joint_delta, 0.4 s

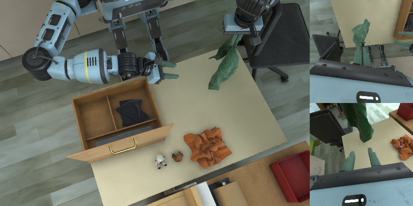R joints 117 42 -90 117 97 -32 -9, 470 9 1026, 15 83 -53, 98 -18 1, 39. L joints 149 35 -93 85 115 -109 33, 504 206 1188, 0 2 -100, -34 -94 -2, 2. Torso joints 404. Base. Camera 902 -242 2017, -31 13 -94, 35 94 1

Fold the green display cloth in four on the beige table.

L500500500500500500500501 B500500500
